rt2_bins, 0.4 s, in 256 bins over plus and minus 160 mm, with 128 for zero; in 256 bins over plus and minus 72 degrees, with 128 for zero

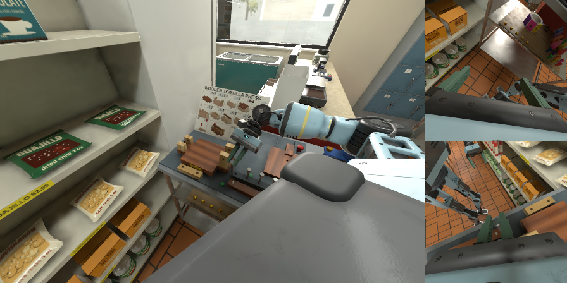R 378 -314 998, -12 73 -67, 97 23 7, 16. L 188 209 778, 47 -57 -67, -63 -75 20, 110. Base. Head -34 41. Camera 121 -48 1420, 62 -42 -66, -56 -83 0

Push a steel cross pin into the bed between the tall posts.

0 132 173 93 82 104 134 255 128 128 128 128 128 128 0 128 128 128 128 128
